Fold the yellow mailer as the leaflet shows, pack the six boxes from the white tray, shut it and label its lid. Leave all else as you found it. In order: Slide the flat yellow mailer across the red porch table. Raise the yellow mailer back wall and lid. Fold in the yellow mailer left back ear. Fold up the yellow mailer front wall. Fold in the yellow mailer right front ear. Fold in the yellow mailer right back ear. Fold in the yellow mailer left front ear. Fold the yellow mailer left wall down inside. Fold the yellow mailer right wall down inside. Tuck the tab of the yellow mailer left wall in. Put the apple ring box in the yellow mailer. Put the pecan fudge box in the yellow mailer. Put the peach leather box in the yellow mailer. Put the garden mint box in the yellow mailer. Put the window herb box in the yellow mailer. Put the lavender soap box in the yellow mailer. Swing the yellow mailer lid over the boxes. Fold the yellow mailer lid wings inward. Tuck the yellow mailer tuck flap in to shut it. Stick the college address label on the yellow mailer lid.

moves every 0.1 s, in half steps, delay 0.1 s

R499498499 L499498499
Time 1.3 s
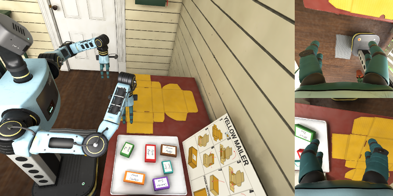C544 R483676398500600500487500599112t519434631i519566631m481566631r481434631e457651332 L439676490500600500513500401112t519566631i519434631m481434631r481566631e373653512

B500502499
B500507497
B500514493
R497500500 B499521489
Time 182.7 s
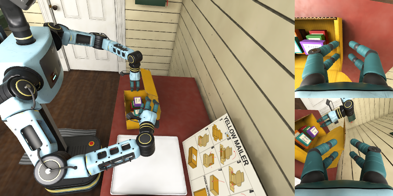C544 R509641379507508599538407505032t518476631i519524631m481524631r481476631e432642307 L491684459501600494487506599023t518519631i519481631m481481631r481520631e429631509

R499490460499498510500m500501500
Lm500499501
hold
hold
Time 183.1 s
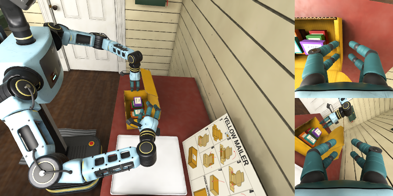C544 R509639371505509599543410506034t518475631i519525631m481525632r481475631e431639304 L491684459501600494487506599023t518519631i519481631m481481631r481520631e429631509

hold
hold
R502500504 Li500495503
R503502503
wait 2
R500500503 Li500495502
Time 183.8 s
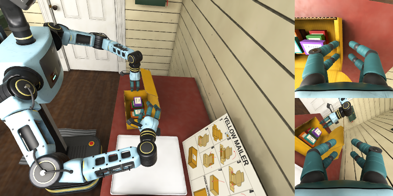C544 R509639372505509599543410506034t518475631i519525631m481525632r481475631e431639305 L491684459501600494487506599023t518519631i519481631m481481631r481520631e430631509

hold
hold
R507504507492486471500r500499500 L493476519493512493500t500502500i500493502m500496501r500502500
R516508509483472442500t500499500i500501500m500501500e551488537 L491442536484526488500t500505500i500489501m500493501r500505500
R522510512475462421500e566478549 L490422557472548477500
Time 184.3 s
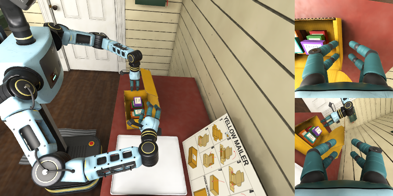C544 R510640372502511599535407510034t518475631i519525631m481525632r481475631e432639305 L490682460502600492490509599027t518520631i519477633m481479632r481521631e429631510

R519508512474460414500e565470548 L492422570465562470500t500505500i500497499m500496500r500505500
R517508511472460413500e559468548 L496428574464572463500i500501498m500498499
R517510511472460413500t500499500m500501500r500499500e551466542 L508430573466576457500t500503500m500498499r500503500
R520510511472460413500e543466538 L520430566470576453500
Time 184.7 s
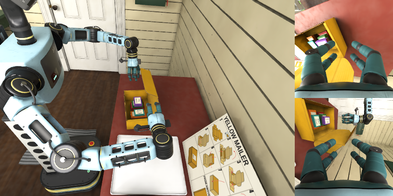C544 R514642374489529595481405526036t518474631i519526631m481526632r481474631e443635313 L490669471513594469529526592038t518526631i519472632m481474631r481526631e418627522

R520512511472460413500i500501500e536468529 L531432560473574450500
R520512511472460413500 L542432546476574447500i500499500r500501500
R519512509472460413500r500499500 L552434533480572443500
R519510509472460413500 L565440507486570440500
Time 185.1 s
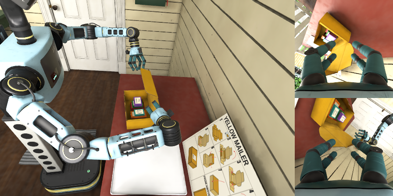C544 R518645375487551585431434529038t518473631i519527631m481527632r481473631e449630319 L496657480520582447573523564038t518527631i519473631m481473631r481527631e411624527

R519510509475460413500t500499500i500501500m500501500 L572448488491564439500
R519512509475460413500 L555466483496544455500
R517512508475462419500
R509506505483472442500
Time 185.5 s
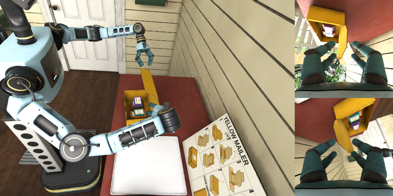C544 R522648377499567574403483514039t518472631i519528631m481527632r481473631e450628319 L508649479523572435594500534039t518527631i519472631m481473631r481527631e419625522

R500502503491486469500 L497498497
hold
R499500499
hold
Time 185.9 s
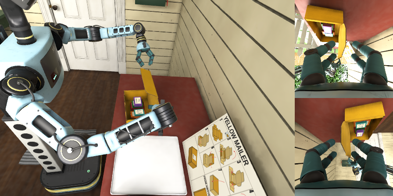C544 R523649377506572570400503506039t518472631i519528631m481527632r481473631e449629317 L508648479524572434594498533039t518527631i519472631m481473631r481527631e420625521

hold
hold
R496498499
hold
R496498499
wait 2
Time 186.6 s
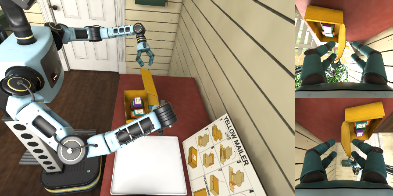C544 R523649377506571570400503506039t518472631i519528631m481527632r481473631e448629317 L508649479524572435594498533039t518527631i519472631m481473631r481527631e420625521

R500514514500498500500t500501500i500499500m500499500r500501500 L504514484500502500500t500499500r500499500
R502532530499496501500t500505499i500493498m500492498r500508498 L510532469t500495499i500507499m500507499r500493499
R504544542500496503500t500505500i500495500m500495500r500505500 L516544457500504500500t500495500i500505500m500505500r500495500
R507546545500496503500t500505499i500492498m500492498r500508498 L519546454501504501500t500495500r500495500
R507546545t500511497i500483495m500483495r500516495e515508534 L519546457t500496500i500504500m500504500r500496500
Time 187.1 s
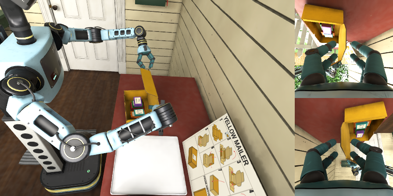C544 R523652380505572570400502504034t518475631i519525631m481524631r481476631e450630320 L509652475523572434595498532034t518525631i519475631m481475631r481525631e422627519

R504544542500496500500t500504500i500496500m500496500r500504500 L516542457500504500500t500495498i500507498m500507498r500493498
R501528531t500502502i500499502m500499502r500501502 L509530470500502500500t500489496i500517494m500517494r500483494
R498514514t500498501i500502502m500502502r500497502 Lt500497501i500504501m500503501r500497501
Rt500506499i500492498m500491498r500508498 Lt500499501i500502500m500502500r500497500
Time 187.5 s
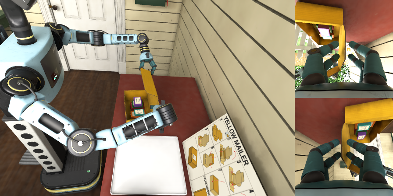C544 R525661388502571570400501502018t518482630i519516630m481515630r481485630e452632325 L513660467521572434596499529017t518517629i519484629m481484629r481516629e425630514

Rt500501500i500501500m500501500r500499500 Lt500493498i500511496m500511496r500488496
Rt500504499i500495498m500495498r500505498 Lt500501501i500497502m500497502r500503502
Rt500501501i500501502m500502502r500499502 Lt500500501i500498502m500498502r500503502
Rt500503499i500496499m500496499r500504499 L497500500t500501501i500498502m500499501r500502501
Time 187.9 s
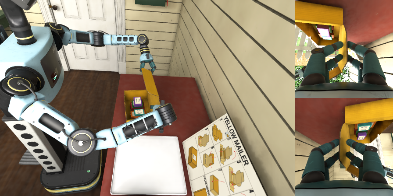C544 R525661389502572570400501502013t518484630i519513630m481512630r481487630e452632325 L513661467521572434596499529005t518512629i519491628m481490628r481508628e426630514

Rt500501501i500501502m500502502r500499502 Lt500493497i500510496m500511496r500489496
Rt500505499i500494498m500493498r500506498 Lt500489496i500515494m500516494r500484493
Rt500503501i500499501m500500501r500501501 Lt500500501i500500501m500500501r500500501
Rt500504498i500493497m500493497r500507497 Lt500496499i500506498m500509496r500493497
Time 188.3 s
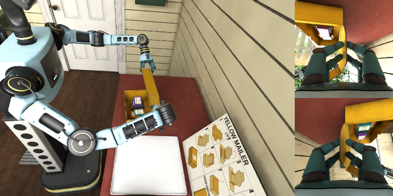C544 R525661389502572570400501502008t518487631i519511630m481511630r481489630e452632325 L513661467521572434596499529000t518510629i519494628m481491629r481506628e425630514

Rt500508496i500487494m500485493r500513494 L496498499t500489494i500516491m500519489r500482490
Rt500509495i500485492m500483491r500515492 Lt500487494i500518490m500520489r500481489
R496498499t500510496i500486494m500482491r500515493 Lt500488493i500518489m500520488r500480488
Rt500514492i500480488m500475485r500522487 Lt500487493i500520488m500522487r500478486
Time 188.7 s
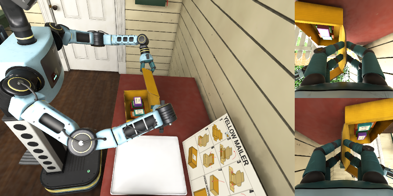C544 R525661389502572570400501502000t518491629i519506628m481508629r481493629e452632325 L513661467521572434596499529000t518509629i519495628m481493628r481506629e425630514

R493498499500504500500t500515492i500479487m500474484r500523486 L494498500500496500500r500477486
R482498499500522500500 L482498496500478500500i500520487m500523486
R469498501500544500500 L470498491500456500500t500487493
R462498502500558500500r500523485 L463498484500440500500e431504553
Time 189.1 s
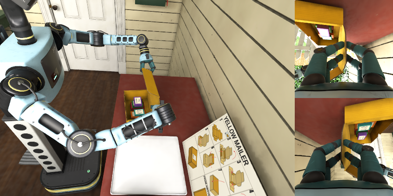C544 R525661389503572570400501503000t518492629i519505628m481507629r481494629e450633323 L513661467522572434595499531000t518508628i519495628m481493628r481506628e424631515

R462498505500564500500 L464498483500434500500
R466498509501566501500 L470498480497434500500
R469500515503566500500 L475500477497434500500
R472500518503564500500 L480500475497434500500
